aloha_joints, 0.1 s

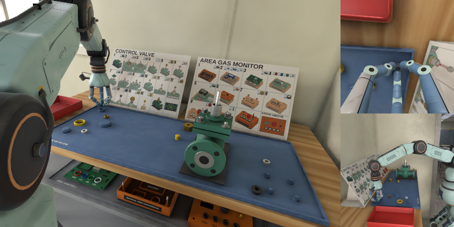R joints -30 56 50 -4 67 56, 565 339 893, -1 0 -100, 91 -41 -1, 11, tips 0 -12 146, 14 8 146, -12 7 146. Torso joints 270. Base. Camera -106 -242 1238, 86 30 -41, 36 -93 6
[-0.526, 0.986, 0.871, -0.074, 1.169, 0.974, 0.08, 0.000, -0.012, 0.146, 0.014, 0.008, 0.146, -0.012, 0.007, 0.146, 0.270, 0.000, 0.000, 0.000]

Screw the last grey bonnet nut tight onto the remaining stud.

[-0.526, 0.943, 0.878, -0.073, 1.205, 0.945, 0.00, 0.000, 0.001, 0.139, -0.003, -0.001, 0.137, 0.004, -0.003, 0.137, 0.270, 0.000, 0.000, 0.000]
